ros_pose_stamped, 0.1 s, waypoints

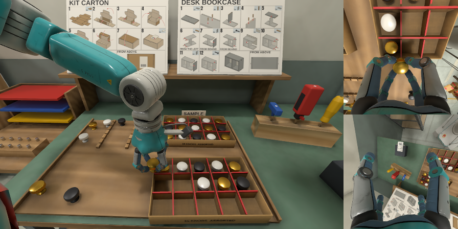R 496 -43 568, 24 -34 -91, 4 94 -34, 126, tips 0 -73 123, 72 0 123, 0 72 123, -72 0 123. L 322 250 89, 1 0 -100, -13 -99 0, 29, tips 0 21 123, 22 0 123, 0 -21 123, -21 0 123. Base. Head 37 32. Camera 148 54 405, 68 51 -53, 60 -80 0
right_pose: {position: {x: 0.4960, y: -0.0430, z: 0.5684}, orientation: {x: 0.000, y: 0.977, z: -0.176, w: 0.124}}
right_gripper: {position: 0.1261}
right_thumb: {thumb_x: 0.0000, thumb_y: -0.0726, thumb_z: 0.1232}
right_index: {index_x: 0.0724, index_y: 0.0000, index_z: 0.1233}
right_middle: {middle_x: 0.0000, middle_y: 0.0724, middle_z: 0.1233}
right_ring: {ring_x: -0.0724, ring_y: 0.0000, ring_z: 0.1233}
left_pose: {position: {x: 0.3222, y: 0.2498, z: 0.0886}, orientation: {x: 0.998, y: -0.066, z: 0.004, w: 0.001}}
left_gripper: {position: 0.0291}
left_thumb: {thumb_x: 0.0000, thumb_y: 0.0212, thumb_z: 0.1231}
left_index: {index_x: 0.0218, index_y: 0.0000, index_z: 0.1232}
left_middle: {middle_x: 0.0000, middle_y: -0.0213, middle_z: 0.1229}
left_ring: {ring_x: -0.0215, ring_y: 0.0000, ring_z: 0.1230}
base: {forward: 0.0000, left: 0.0000, turn_left: 0.000}
head: {pan: 0.647, tilt: 0.560}

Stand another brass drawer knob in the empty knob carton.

right_pose: {position: {x: 0.4960, y: -0.0431, z: 0.5690}, orientation: {x: 0.000, y: 0.977, z: -0.176, w: 0.124}}
left_pose: {position: {x: 0.3379, y: 0.2034, z: 0.0903}, orientation: {x: 0.998, y: -0.066, z: 0.004, w: 0.006}}
left_gripper: {position: 0.0145}
left_thumb: {thumb_x: 0.0000, thumb_y: 0.0157, thumb_z: 0.1209}
left_index: {index_x: 0.0127, index_y: 0.0000, index_z: 0.1199}
left_middle: {middle_x: 0.0000, middle_y: -0.0132, middle_z: 0.1196}
left_ring: {ring_x: -0.0132, ring_y: 0.0000, ring_z: 0.1197}
base: {forward: -0.0010, left: 0.0000, turn_left: 0.001}
head: {pan: 0.642, tilt: 0.559}
